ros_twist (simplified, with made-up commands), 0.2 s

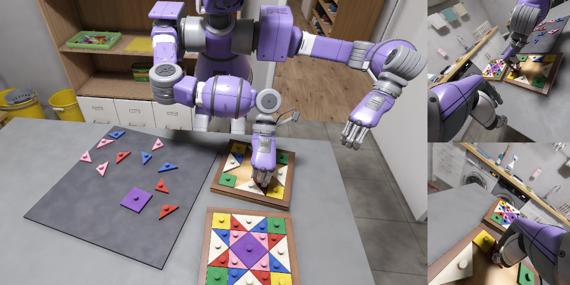R 532 175 44, 2 0 -100, 100 -4 2, 1, tips 15 36 124, 16 61 125, 6 44 66, -10 41 59. L 446 404 151, 0 0 -100, -76 65 0, 25, tips 15 -27 124, 21 -67 125, 4 -67 125, -12 -67 122. Base. Camera 1040 86 638, -74 -8 -67, -11 99 1

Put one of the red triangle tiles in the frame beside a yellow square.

right_twist: {linear: {x: 0.014, y: 0.006, z: -0.011}, angular: {x: 0.00, y: 0.00, z: 0.00}}
right_gripper: {position: 0.000}
right_thumb: {thumb_x: 0.000, thumb_y: 0.000, thumb_z: 0.000}
right_index: {index_x: 0.000, index_y: 0.000, index_z: 0.000}
right_middle: {middle_x: 0.000, middle_y: 0.000, middle_z: 0.000}
right_ring: {ring_x: 0.000, ring_y: 0.000, ring_z: 0.000}
left_twist: {linear: {x: 0.000, y: 0.000, z: 0.000}, angular: {x: 0.00, y: 0.00, z: 0.00}}
left_gripper: {position: 0.025}
left_thumb: {thumb_x: 0.000, thumb_y: 0.000, thumb_z: 0.000}
left_index: {index_x: 0.000, index_y: 0.000, index_z: 0.000}
left_middle: {middle_x: 0.000, middle_y: 0.000, middle_z: 0.000}
left_ring: {ring_x: 0.000, ring_y: 0.000, ring_z: 0.000}
cmd_vel: {linear: {x: 0.000, y: 0.000}, angular: {z: 0.00}}
